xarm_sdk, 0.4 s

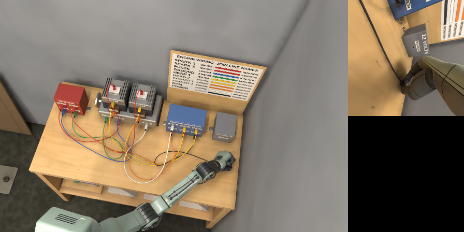R 683 -458 18, 3 -62 -78, 100 0 3, 0, tips 17 44 148, 22 70 151, 8 53 80, -13 49 72. Base. Camera 36 -247 1746, 43 8 -90, 30 -95 6
arm.set_servo_cartesian([682.9, -458.0, 18.4, 177.6, 38.3, 88.5])
arm.set_gripper_position(0)
arm.move_thumb(17.2, 44.3, 148.1)
arm.move_index(21.6, 69.9, 150.6)
arm.move_middle(8.0, 52.8, 80.4)
arm.move_ring(-13.3, 48.8, 72.3)
base.move(0.0, 0.0, 0.0)

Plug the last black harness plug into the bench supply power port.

arm.set_servo_cartesian([681.8, -457.3, 36.5, 179.7, 39.5, 92.8])
arm.move_thumb(25.0, 78.5, 132.9)
arm.move_index(28.7, 34.0, 132.6)
arm.move_middle(8.0, 53.8, 76.1)
arm.move_ring(-13.3, 50.4, 68.2)
base.move(0.1, 0.0, 0.0)
